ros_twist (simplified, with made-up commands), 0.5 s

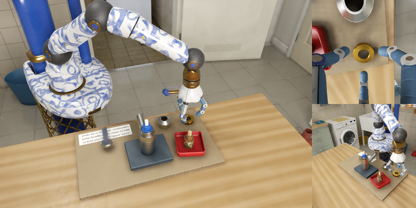R 526 304 51, -1 1 -100, -45 89 2, 63, tips 0 -40 147, 34 20 147, -35 20 147. Camera 1063 -245 781, -60 44 -67, 60 80 -1

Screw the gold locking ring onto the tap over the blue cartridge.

twist: {linear: {x: 0.002, y: 0.000, z: -0.045}, angular: {x: 0.00, y: 0.00, z: 0.00}}
gripper: {position: 0.063}
thumb: {thumb_x: 0.000, thumb_y: 0.000, thumb_z: 0.000}
index: {index_x: 0.000, index_y: 0.000, index_z: 0.000}
middle: {middle_x: 0.000, middle_y: 0.000, middle_z: 0.000}
